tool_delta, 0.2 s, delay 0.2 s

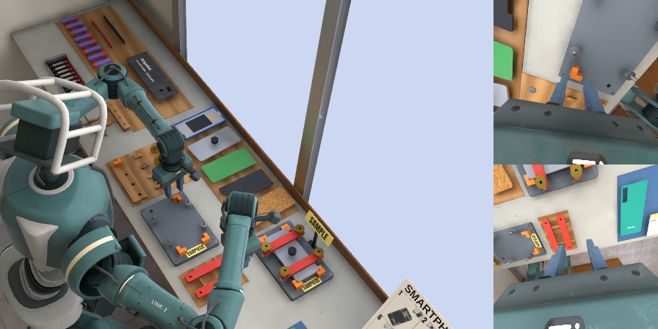R 53 1365 846, 1 100 0, 53 -1 -85, 40. L -133 1503 1151, 1 100 0, -74 1 -67, 31. Base. Camera 1545, 4 77 64, 100 -5 0

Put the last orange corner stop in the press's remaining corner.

R500500500 L458511477500501420503 B500500500
